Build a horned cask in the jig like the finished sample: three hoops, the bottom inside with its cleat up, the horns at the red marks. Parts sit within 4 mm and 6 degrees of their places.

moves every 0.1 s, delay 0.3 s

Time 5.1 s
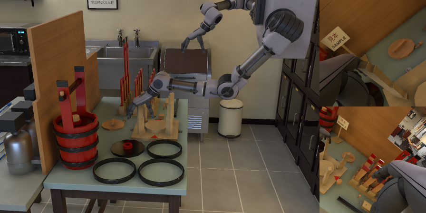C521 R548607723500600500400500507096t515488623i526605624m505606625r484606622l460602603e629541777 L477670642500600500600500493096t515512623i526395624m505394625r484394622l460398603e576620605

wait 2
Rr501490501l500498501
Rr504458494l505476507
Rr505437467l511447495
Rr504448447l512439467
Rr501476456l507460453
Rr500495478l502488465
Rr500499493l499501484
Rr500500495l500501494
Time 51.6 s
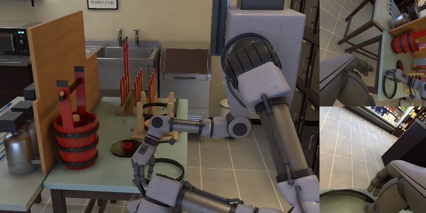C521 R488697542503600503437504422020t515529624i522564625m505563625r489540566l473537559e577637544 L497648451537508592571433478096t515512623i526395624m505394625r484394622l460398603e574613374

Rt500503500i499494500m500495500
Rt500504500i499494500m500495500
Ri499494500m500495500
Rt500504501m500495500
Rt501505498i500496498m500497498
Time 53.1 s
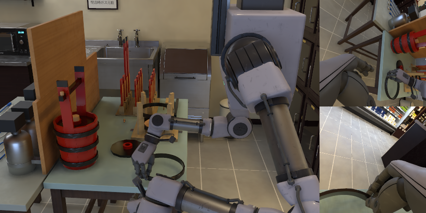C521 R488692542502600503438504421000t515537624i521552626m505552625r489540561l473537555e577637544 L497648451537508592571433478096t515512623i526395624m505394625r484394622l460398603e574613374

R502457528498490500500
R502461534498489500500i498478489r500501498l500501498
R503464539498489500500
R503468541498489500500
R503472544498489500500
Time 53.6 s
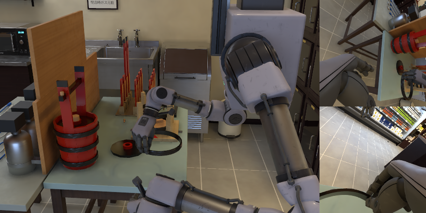C521 R488667553500600501453501412000t515537624i521552626m505552625r488541557l473538553e576634567 L497648451537509592571433478096t515512623i526395624m505394625r484394622l460398603e574613374

R503476546498490500500
R504478549498490500500
R504479551498490500500
R503481551498490500500
R503483550498490500500
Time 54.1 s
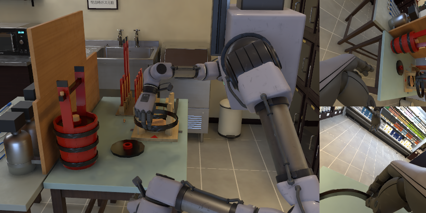C521 R490652576500600499473499404000t514537624i521552626m505552625r488542556l472539551e574602612 L497648451537509592571433478096t515512623i526395624m505394625r484394622l460398603e574613374

R503485551498491500500
R504488550499493500500
R504489551500496500500
R504491550
R504493551
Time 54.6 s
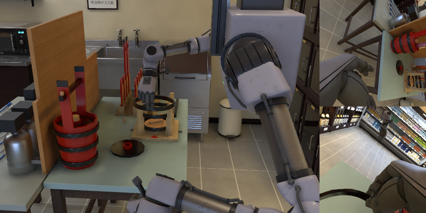C521 R491642604499600495490495401000t514537624i521552626m505552625r488542556l472539551e568573626 L497648451537508592571433478096t515512623i526395624m505394625r484394622l460398603e574613374

R504495552
R504498547
R504502538
R503504526
R501503511
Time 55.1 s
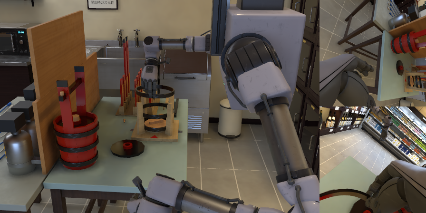C521 R493638632499600494492494400000t514537624i521552626m505552625r488542556l472539551e563576625 L497648451537509592571433478096t515512623i526395624m505394625r484394622l460398603e574613374

R499502502
hold
hold
R500506500500499499500
R500513500499500499500
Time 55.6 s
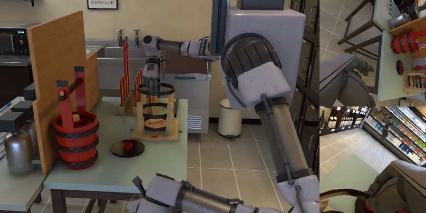C521 R494639641499600495492495400000t514537624i521552626m505552625r488542556l472539551e557583622 L497648451537508592571433478096t515512623i526395624m505394625r484394622l460398603e574613374

R499515499498500499500
R500514500499500499500
R500514500
R500513500
R500508503
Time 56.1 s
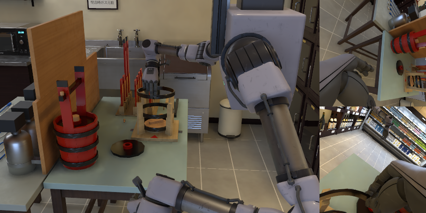C521 R494644641501600493493493401000t514537624i521552626m505552625r488542556l472539551e554587620 L497648451537508592571433478096t515512623i526395624m505394625r484394622l460398603e574613374

R500503504
R500504503503500499500
R500508500505500499500
R500509499506500500500
R500508499506500500500
